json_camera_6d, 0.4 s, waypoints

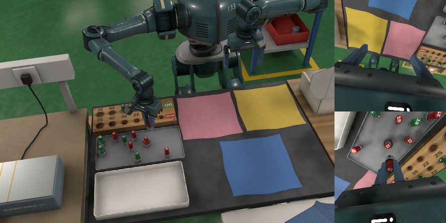R -70 42 1344, 7 69 72, -86 -33 40, 16. L 272 -173 1234, 7 69 72, -99 15 -5, 110. Base. Camera 1097, -7 -69 -72
{"right": {"position": [-0.070, 0.042, 1.344], "rotation": [-0.512, 0.645, -0.568, -0.856, -0.326, 0.401], "gripper": 0.016}, "left": {"position": [0.272, -0.173, 1.234], "rotation": [0.145, 0.703, -0.696, -0.987, 0.154, -0.050], "gripper": 0.110}, "base": [0.000, 0.000, 0.000]}

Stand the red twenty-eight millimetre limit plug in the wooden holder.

{"right": {"position": [-0.216, -0.001, 1.400], "rotation": [-0.512, 0.646, -0.567, -0.856, -0.328, 0.400], "gripper": 0.010}, "left": {"position": [0.272, -0.173, 1.234], "rotation": [0.145, 0.702, -0.697, -0.987, 0.155, -0.050], "gripper": 0.110}, "base": [0.000, 0.000, 0.000]}
